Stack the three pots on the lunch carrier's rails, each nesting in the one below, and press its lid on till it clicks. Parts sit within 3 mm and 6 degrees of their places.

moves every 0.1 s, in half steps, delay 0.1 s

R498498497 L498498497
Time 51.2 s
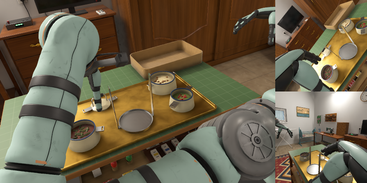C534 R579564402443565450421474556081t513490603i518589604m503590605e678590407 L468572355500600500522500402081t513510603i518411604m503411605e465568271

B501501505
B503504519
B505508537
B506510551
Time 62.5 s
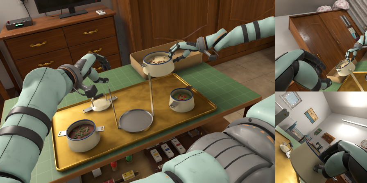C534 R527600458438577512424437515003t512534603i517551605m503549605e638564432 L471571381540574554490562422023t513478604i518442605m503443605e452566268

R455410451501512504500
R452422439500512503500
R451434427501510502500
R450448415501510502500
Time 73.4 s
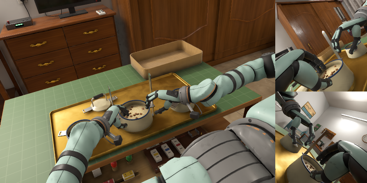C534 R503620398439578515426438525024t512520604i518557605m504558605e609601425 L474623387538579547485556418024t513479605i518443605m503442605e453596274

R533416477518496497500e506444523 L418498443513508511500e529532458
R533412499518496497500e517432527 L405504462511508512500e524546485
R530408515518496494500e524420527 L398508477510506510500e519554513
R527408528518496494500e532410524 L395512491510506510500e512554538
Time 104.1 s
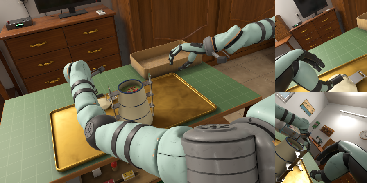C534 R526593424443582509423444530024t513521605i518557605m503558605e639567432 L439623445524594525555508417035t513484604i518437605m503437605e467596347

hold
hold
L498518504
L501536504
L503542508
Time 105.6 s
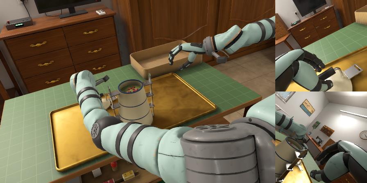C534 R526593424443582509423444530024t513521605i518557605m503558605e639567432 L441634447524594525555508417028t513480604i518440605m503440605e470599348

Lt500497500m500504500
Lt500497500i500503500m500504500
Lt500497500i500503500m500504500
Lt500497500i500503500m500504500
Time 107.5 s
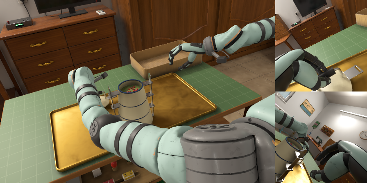C534 R526593424443582509423444530024t513521605i518557605m503558605e639567432 L440626447524594525554509416013t513475604i518450605m503449605e468595349

L514414495499506498500
L523408491500508500500
L535406487500510500500
L542406483499508498500
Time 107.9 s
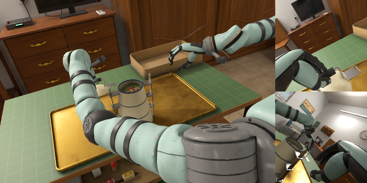C534 R526593424443582509423444530024t513521605i518557605m503558605e639567432 L445607445525594524550509414012t513475604i517450605m503450605e465591347

L548408481499508498500
L554416476499510498500
L561424469499510498500
L568434457499508498500
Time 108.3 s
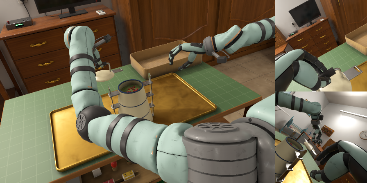C534 R526593424443582509423444530024t513521605i518557605m503558605e639567432 L457588440527594522544509411012t513475604i517450605m503450605e462587346

L571452445
L567470438499504498500
L560486436
L550496440
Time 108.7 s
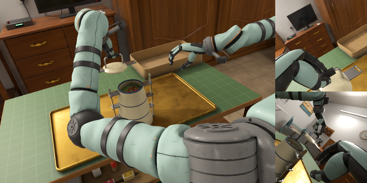C534 R526593424443582509423443530024t513521605i518557605m503558605e639567432 L472578427527594522542509410012t513475604i517450605m503450605e458587338

L541504447
L529508458e491506480
L518512470
L508512484
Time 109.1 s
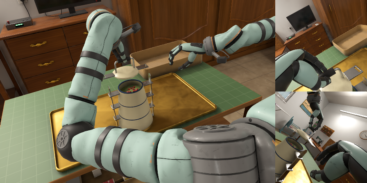C534 R526593424443582509423444530024t513521605i518557605m503558605e639567432 L481579416527594522541509409012t513475604i517450605m503450605e455589332

hold
L497502500
hold
hold
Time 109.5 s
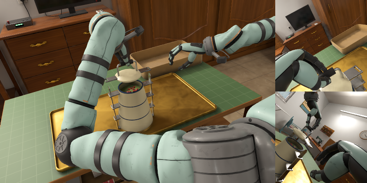C534 R526593424443582509423444530024t513521605i518557605m503558605e639567432 L482580415528594521541508409012t513475604i517450605m503450605e455589332

hold
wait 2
L497498500
hold
L497500502
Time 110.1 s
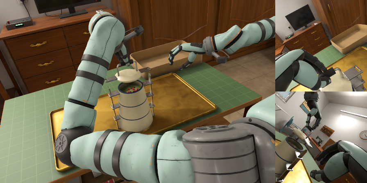C534 R526593424443582509423444530024t513521605i518557605m503558605e639567432 L482580415528594521541508409012t513475604i517450605m503450605e455589332

hold
L496502501502500499500
L497508500505500497500
L497516500507502495500
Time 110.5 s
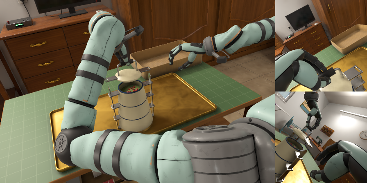C534 R526593424443582509423444530024t513521605i518557605m503558605e639567432 L482580415528593522541509409012t513475604i517450605m503450605e455590331

L496520501506502498500t500493499i500506498m500504499
L497520502
L498518501502500499500
L498518501
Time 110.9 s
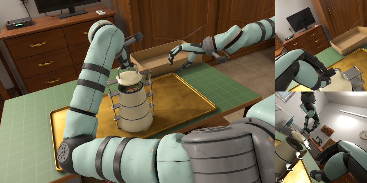C534 R526593424443582509423444530024t513521605i518557605m503558605e639567432 L482584415530592525540511409012t513476605i517451605m503451605e455595329

L496518501
L496518501
L497518500
L497518500
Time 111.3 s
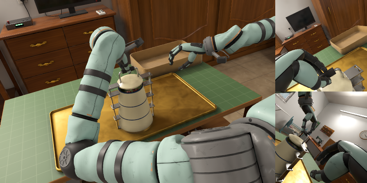C534 R526593424443582509423444530024t513521605i518557605m503558605e639567432 L482588415530592525540512409012t513476605i517451605m503451605e456598328

L496516501
L497510502
L497506502
hold
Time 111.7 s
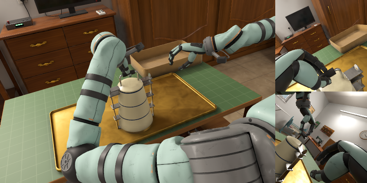C534 R526593424443582509423444530024t513521605i518557605m503558605e639567432 L482590415530592525540512409012t513476605i517451605m503451605e456599327

hold
Lt500494498i500503499m500502499
Lt500498500i500501500m500501500
Lt500501500i500499500m500499500
Lt500501500i500499500
Lt500502500i500498500m500498500
Lt500503500i500497500m500497500
Lt500504500i500494500m500493500
Lt500502500
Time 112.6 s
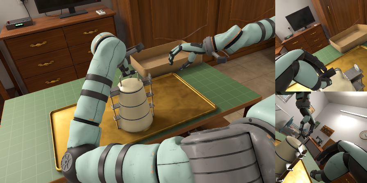C534 R526593424443582509423444530024t513521605i518557605m503558605e639567432 L482590415530592525540512409018t512479605i518448605m503448605e456599327

Lt500500499i500496500
hold
L497502500498500501500t501500500i500497500m500498500
L498506501491500509500t500505500i500494500m500495500
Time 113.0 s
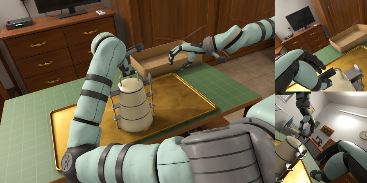C534 R526593424443582509423444530024t513521605i518557605m503558605e639567432 L482591415530592525540511409024t513479604i518443605m503443605e456599327

L501512504484500519500e504472529
L501514504479500525500e504468534
L501512504479500525500
L500514503479500525500
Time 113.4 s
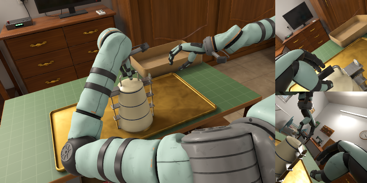C534 R526593424443582509423443530024t513521605i518557605m503558605e639567432 L482593415516598513539506408033t512484604i518438605m503438605e457593333

L500514503480500524500
L498520501487500516500
L497526502493500510500
L497526502
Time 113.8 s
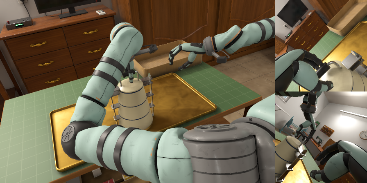C534 R526593424443582509423444530024t513521605i518557605m503558605e639567432 L482597415501600501539501408034t512484604i518438605m503438605e457590336

L497522500
L497524500m501499500
L497530502
hold
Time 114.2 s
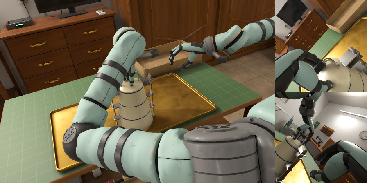C534 R526593424443582509423443530024t513521605i518557605m503558605e639567431 L482599415499600501539501408034t512483604i518437605m503437605e457591336

Lt501501501
Lt501498500i500502500
L497528502t501494500i500504500m500502500
L497524502t501493500i500505500
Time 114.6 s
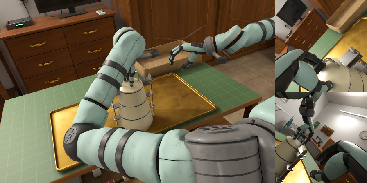C534 R526593424443582509423443530024t513521605i518557605m503558605e638567432 L482599415500600501539501408034t512484604i518437605m504437605e457591336

L497504502
L497480502
L498460501t501494499i500505499m500502500e500470517
L500454497t500495499i500504499m500503500
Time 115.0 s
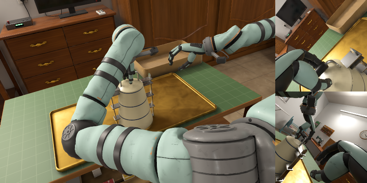C534 R526593425443582508423444530024t513521605i518557605m503558605e639567432 L482595415500600500539500408025t513478604i518442605m504439605e457588337

L500472497t500502501i500500501m500501501
Lt500502500i500500501
Lt500504501i500498500m500501500
Lt500499501i500503500m500503500
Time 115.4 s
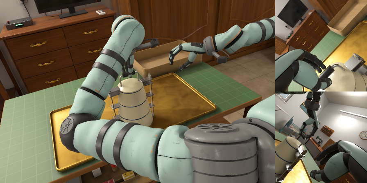C534 R526593424443582509423443530024t513521605i518557605m503558605e639567432 L482591415500600500539500408025t513478604i518442605m504440606e457585338

Lt500497501i500506500m500506500
Lt500495500i500504500m500505500
Lt500494500i500506500m500505500
Lt500495500i500506500m500506500
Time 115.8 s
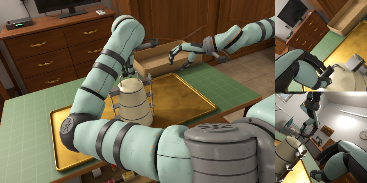C534 R526593424443582509423443530024t513521605i518557605m503558605e639567432 L483591415500600500539500408016t513475605i518447605m504446605e457585338

Lt499500500m500505500
Li500501500m500506500
L496502501t500494498i500504498m500501499
Lt501489497i500506498m500501499
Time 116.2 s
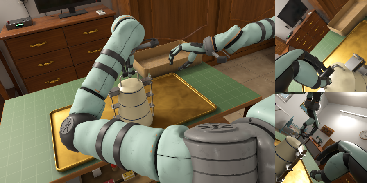C534 R526593424443582509423444530024t513521605i518557605m503558605e639567432 L482591415500600500539500408013t513475605i518450606m503450606e457585338

hold
Lm500502499
L497500502t500491498
L497496502
hold
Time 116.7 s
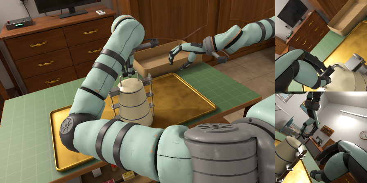C534 R526593424443582509423444530024t513521605i518557605m503558605e639567432 L482591415500600500539500408012t513474605i518450606m503449606e457585338

L496496501
hold
hold
hold
Lt500496499i499503499m500501499
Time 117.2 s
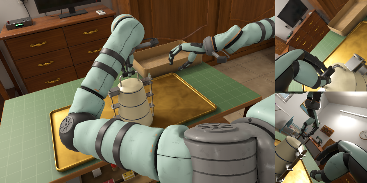C534 R526593424443582509423444530024t513521605i518557605m503558605e639567432 L482590415500600500539500408012t513474605i518450606m503449606e457584338

Lt500501500i500501500m500501500
Li500499500m500499500
Lt500502500i500498500m500498500
Lt500502500i500497500m500497500
Lt500503500i500497500m500496500
Lt500504500i500493500m500494500
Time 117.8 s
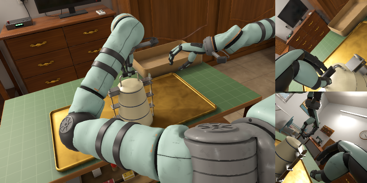C534 R526593424443582509423444530024t513521605i518557605m503558605e639567432 L482590415500600500539500408017t513477605i518447606m503447606e457584338

Li500495500m500496500
L498500501t500501499i500497499
hold
hold
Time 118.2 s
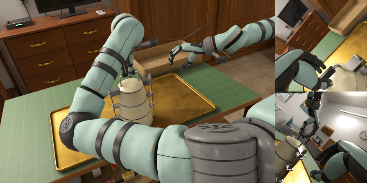C534 R526593424443582509423444530024t513521605i518557605m503558605e639567432 L482590415500600500539500408025t513480605i518442606m503442606e457584338

L496502501
R502500503t500494500i500506500m500506500 L496488501502500499500t500505500i500495500m500495499
R512498506t500490500i500511500m500511500 L494464499505500497500t500510500i500490500m500490499
R520496508t500490500 L490448485513500494500m500490500
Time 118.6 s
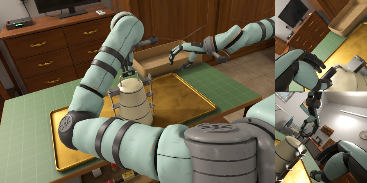C534 R527593425443582509423444530033t513517605i518562605m503562605e640567431 L482586415501600502539501408032t513483604i518438605m503438605e456582338

R524496510m500506500 L480444468524500488500e482496468
R523496508 L471454452530500484500e478518445
R521496509 L462470439532500482500e478534427
R523496511 L459486431531500481500e483548417
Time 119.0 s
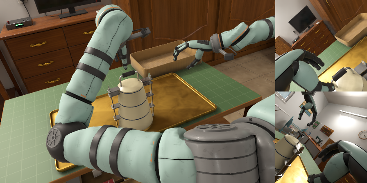C534 R533592427443582509423443530045t512511605i518568605m503568605e647564429 L477575405511597523540517410044t513489604i518432605m503432605e451586325

R524496510 L459496431531500481500e492560415
R523496511 L460500433532500482500e505570418
R521496509 L461504432532500482500e517578424
R516498508 L460508433530500484500e529578433
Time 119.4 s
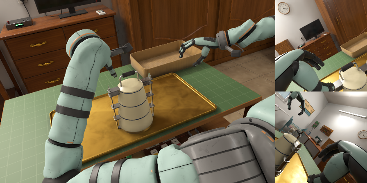C534 R539591429443582509423443530045t512510605i518568605m503568605e653562427 L470574391523586546543533416045t513489604i518432605m503432605e452602306

R505500504 L463510441526500484500e533572447
L473508458517500490500e529548468
L485506482507500495500
hold
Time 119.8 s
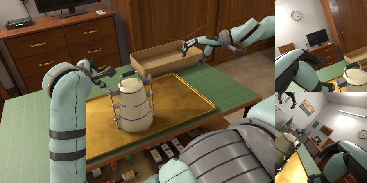C534 R540591429443582509423443530045t512510605i518568605m503568605e654561426 L465575381529577557545541421045t513489604i518432605m503432605e458614298

hold
hold
L497502500
hold
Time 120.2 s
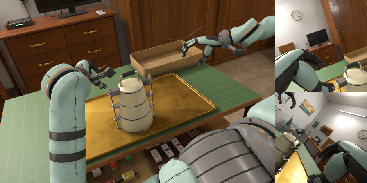C534 R540591429443582509423444530045t512510605i518568605m503568605e654561426 L465575381530577557546541421045t513489604i518432605m503432605e458614297

hold
hold
hold
hold
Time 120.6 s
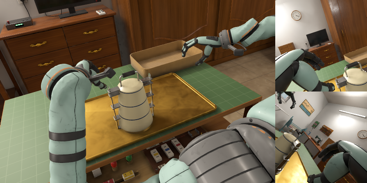C534 R540591429443582509423444530045t512510605i518568605m503568605e654561426 L465575381530577557546541421045t513489604i518432605m503432605e458614297

hold
hold
hold
hold
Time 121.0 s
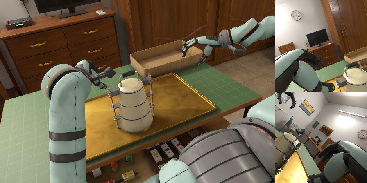C534 R540591429443582509423444530045t512510605i518568605m503568605e654561426 L465575381530577557546541421045t513489604i518432605m503432605e458614297

done
